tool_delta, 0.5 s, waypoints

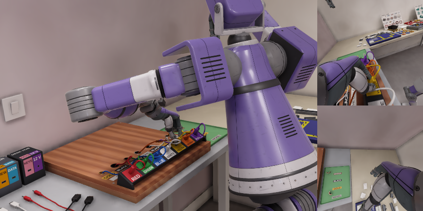R 257 208 1770, 9 88 -47, -21 47 85, 96, tips 15 -12 123, 21 106 124, 4 106 125, -13 107 122. L 45 539 1336, 28 94 -18, -57 1 -82, 5, tips 15 -34 125, 16 -61 126, 7 -46 62, -10 -44 55. Base. Camera 645, -1 29 96, 100 5 0

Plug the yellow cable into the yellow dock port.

R500500500t500500500 L490501509503500507495t502480493i503519493m500501501r500500500 B500500500
